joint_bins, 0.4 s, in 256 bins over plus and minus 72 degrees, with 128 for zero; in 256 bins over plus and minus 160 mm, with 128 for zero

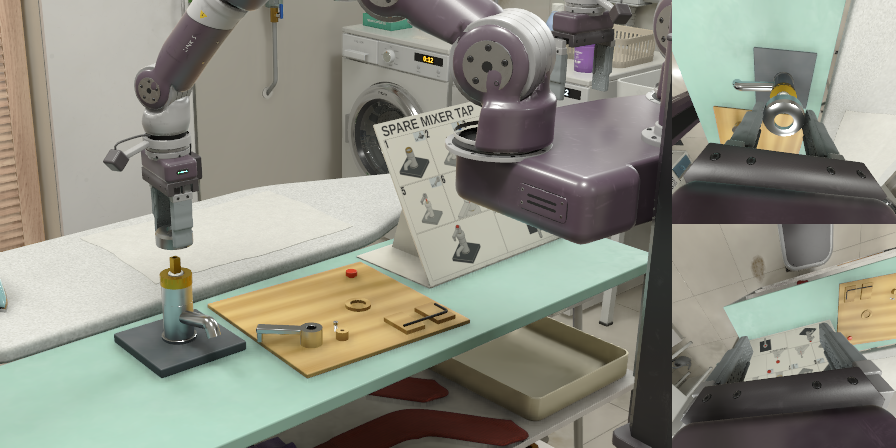R joints 9 -5 26 126 0 32 -9, 309 -228 1220, 0 0 -100, 0 100 0, 94. L joints 27 58 15 67 2 40 -121, 508 411 1051, 1 -1 -100, 100 -6 1, 55. Torso joints 939. Base. Camera -834 1079 1621, 76 -55 -35, -58 -81 0

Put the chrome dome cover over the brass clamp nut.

128 128 128 128 128 128 128 255 129 132 128 125 128 127 127 121 128 128 128 128
